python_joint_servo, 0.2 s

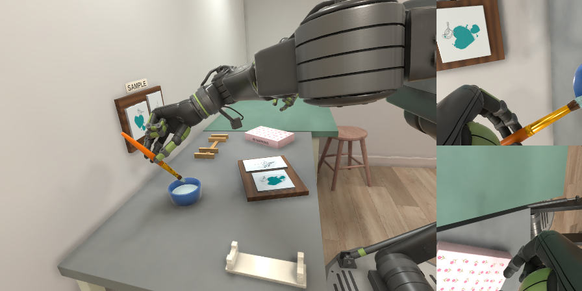R joints 69 91 -71 114 -64 80 -11, 362 -342 119, 50 64 -59, -71 -8 -70, 8, tips 15 30 125, 16 63 125, 7 44 75, -10 40 66, -22 39 59. L joints 90 19 -101 82 28 -76 28, 662 127 141, 42 70 -57, -85 52 0, 8, tips 16 -34 124, 25 -56 125, 6 -58 125, -10 -43 56, -22 -42 51. Torso joints 281. Base. Camera 433 568 341, 18 -91 -38, -98 -15 -11
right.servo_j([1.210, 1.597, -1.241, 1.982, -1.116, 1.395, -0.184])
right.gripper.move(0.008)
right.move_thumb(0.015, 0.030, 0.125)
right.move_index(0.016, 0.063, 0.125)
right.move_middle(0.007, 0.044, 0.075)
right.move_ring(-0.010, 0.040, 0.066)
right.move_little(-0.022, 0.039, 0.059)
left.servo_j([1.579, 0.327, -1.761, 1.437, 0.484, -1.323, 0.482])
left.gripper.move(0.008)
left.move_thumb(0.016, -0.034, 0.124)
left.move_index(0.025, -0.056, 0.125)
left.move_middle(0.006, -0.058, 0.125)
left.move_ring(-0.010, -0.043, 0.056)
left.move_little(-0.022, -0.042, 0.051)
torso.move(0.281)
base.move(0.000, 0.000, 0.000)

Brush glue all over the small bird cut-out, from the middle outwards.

right.move_thumb(0.015, 0.030, 0.124)
right.move_index(0.015, 0.064, 0.125)
right.move_middle(0.006, 0.044, 0.075)
right.move_little(-0.021, 0.039, 0.059)
left.servo_j([1.539, 0.315, -1.774, 1.429, 0.445, -1.318, 0.514])
left.gripper.move(0.000)
left.move_thumb(0.018, -0.051, 0.119)
left.move_index(0.022, -0.048, 0.122)
left.move_middle(0.006, -0.050, 0.121)
